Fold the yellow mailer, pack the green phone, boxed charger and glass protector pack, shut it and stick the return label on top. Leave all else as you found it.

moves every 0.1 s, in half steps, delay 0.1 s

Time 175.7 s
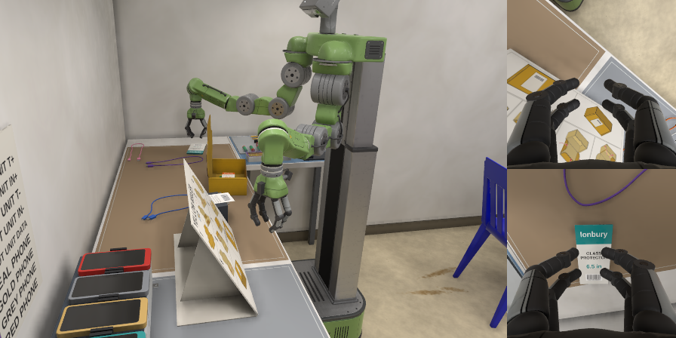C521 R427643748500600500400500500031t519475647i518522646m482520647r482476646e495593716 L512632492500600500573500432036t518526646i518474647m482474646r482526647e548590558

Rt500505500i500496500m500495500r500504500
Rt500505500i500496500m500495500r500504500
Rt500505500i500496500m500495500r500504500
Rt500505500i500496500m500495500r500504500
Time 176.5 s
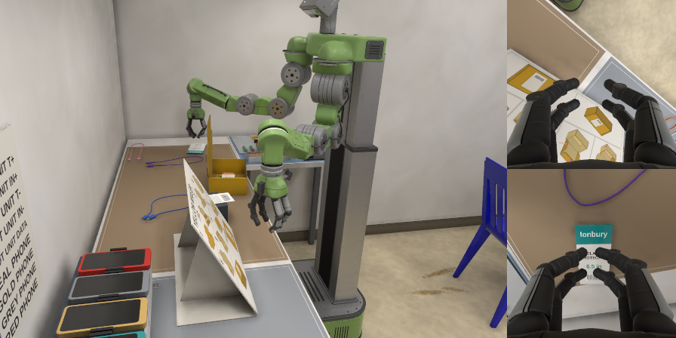C521 R427643748500600500400500500009t519488647i518513646m482509647r482485646e495593716 L512632492500600500573500432036t518526646i518474647m482474646r482526647e548590558

Rt500505500i500495500r500504500
Rt500497500i500502500m500506500r500500501
R501504504t500490500i500509500m500513500r500494501
R501508507t500484500i500515500m500518500r500488500
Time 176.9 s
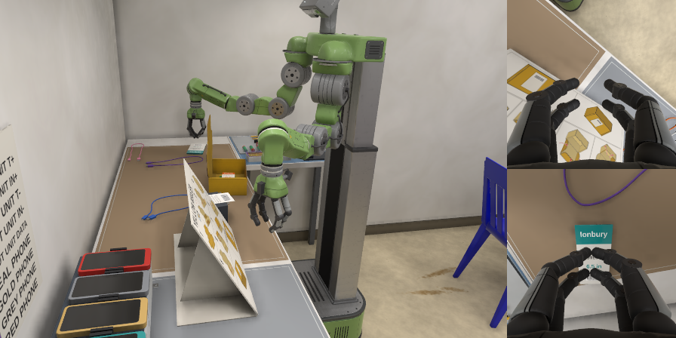C521 R427643748500600500400500500000t519493647i518508647m482505647r482489646e495593716 L512632492500600500573500432036t518526646i518474647m482474646r482526647e548590558

R500512508t500483500i500518500m500519500r500484500
R500510508t500482500i500519500m500519500r500482500
R500512508500502500500t500483500i500519500m500519500r500481500
R500512508t500483500i500519500m500519500r500481500
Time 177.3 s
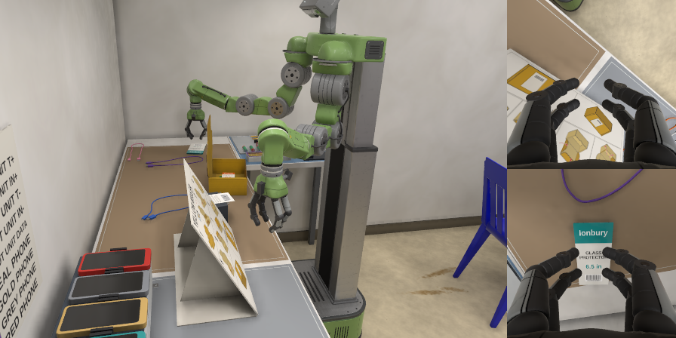C521 R426645750500600500400500500034t519474647i518524647m482524647r482476647e495594717 L512632492500600500573500432036t518526646i518474647m482474646r482526647e548590558

R501512507t500483500i500519500m500519500r500481500
R501512507t500482500i500519500m500519500r500481500
R500510508
R500510508
